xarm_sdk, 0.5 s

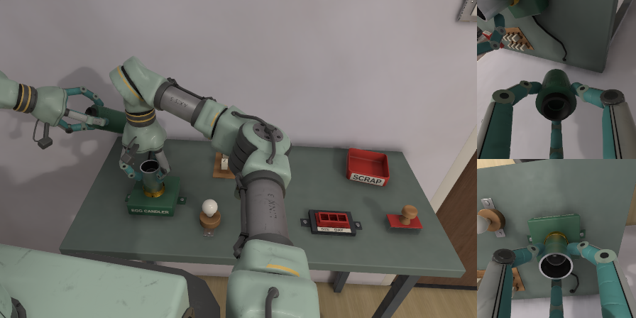R 506 89 96, 0 0 -100, 48 88 0, 41, tips 0 -29 146, 24 14 146, -24 14 145. L 607 260 163, 59 -57 -57, -17 61 -77, 52, tips 0 34 146, 30 -17 146, -29 -17 146. Camera -43 -192 641, 76 10 -64, 16 -99 4
right.set_servo_cartesian([506.0, 88.6, 96.2, 179.8, 0.1, 151.5])
right.set_gripper_position(243)
right.move_thumb(0.0, -28.9, 145.8)
right.move_index(24.4, 13.6, 145.8)
right.move_middle(-24.3, 14.0, 145.5)
left.set_servo_cartesian([606.6, 259.6, 163.0, -126.5, 15.6, -144.9])
left.set_gripper_position(310)
left.move_thumb(0.0, 33.7, 146.2)
left.move_index(30.1, -17.0, 146.2)
left.move_middle(-28.9, -16.7, 145.6)

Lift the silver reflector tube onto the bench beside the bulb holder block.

right.set_servo_cartesian([510.0, 73.6, 167.8, 179.9, 0.1, 151.1])
right.set_gripper_position(154)
right.move_thumb(0.0, -20.2, 143.1)
right.move_index(13.0, 7.0, 140.9)
right.move_middle(-12.6, 7.8, 140.8)
left.set_servo_cartesian([606.5, 259.7, 163.3, -126.5, 15.6, -144.8])
left.set_gripper_position(221)
left.move_thumb(0.0, 8.1, 136.2)
left.move_index(-0.4, 1.5, 130.2)
left.move_middle(0.3, 0.8, 130.6)
